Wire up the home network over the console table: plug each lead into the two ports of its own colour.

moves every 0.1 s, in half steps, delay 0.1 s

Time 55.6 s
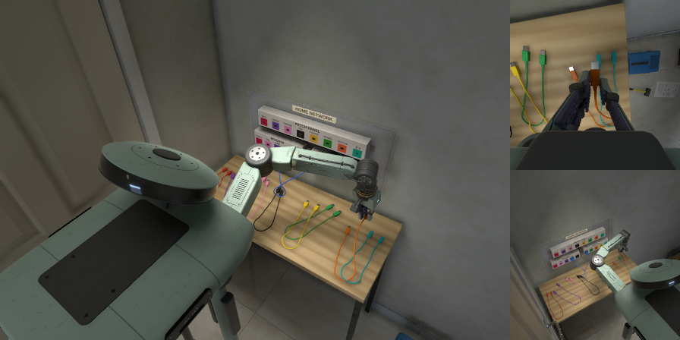C541 R588736462521597510559495419015e488683481

R523382463504578486500e502484493
R523378463507574481500e502484493
R522380464508570476500e502484493
R516378467506556471500e493484495
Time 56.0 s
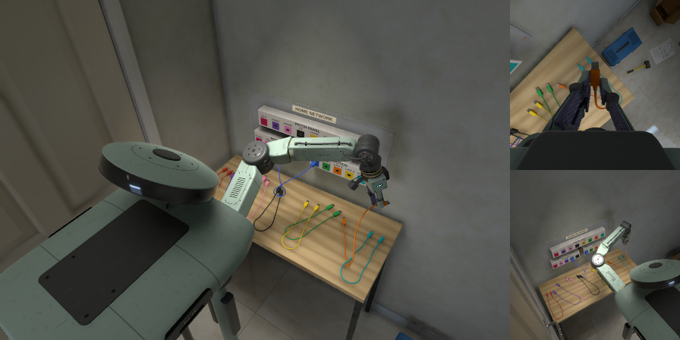C541 R592713455533594499512495401015e488681479

R510378469502538466500e487490501
R506370471499524460500e491508508
R503370476495510459500
R502368482491504457500
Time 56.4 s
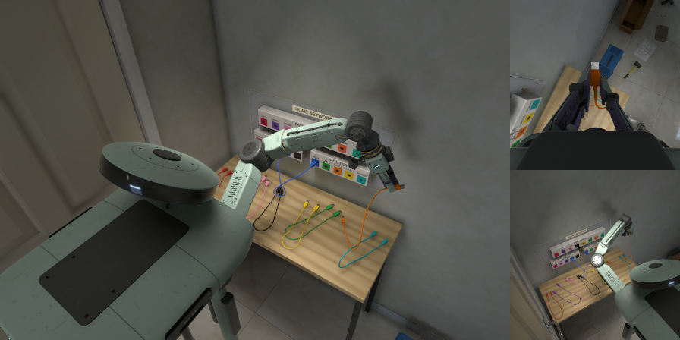C541 R594682447556582487479500402015e486679480

R502368485491500460500e482486500
R502370487491500463500e485478495
R502364490492500464500e493474490
R501368499493500468500e509478486
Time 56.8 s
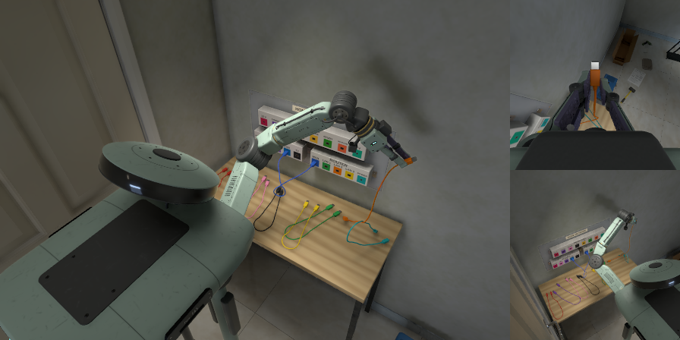C541 R594654444577561482477500403015e483674478

R503372500493500471500e526484482
R503382500493498474500
R503398500496498477500e524484479
R503426500497498484500e526494482
